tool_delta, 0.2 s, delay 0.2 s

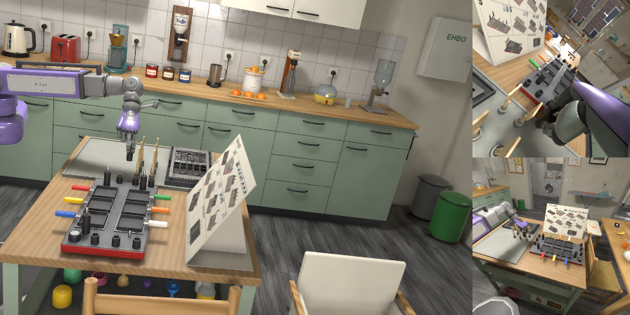R -288 591 1532, -1 100 1, 14 1 -99, 13, tips 15 33 121, 24 60 122, 7 62 122, -8 28 65, -17 31 56. Base. Camera 1580, 6 34 94, 99 -17 0

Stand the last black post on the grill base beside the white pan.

R509601498499500481487t502522490i498489497m499489495r500500499l501500501 B500500500
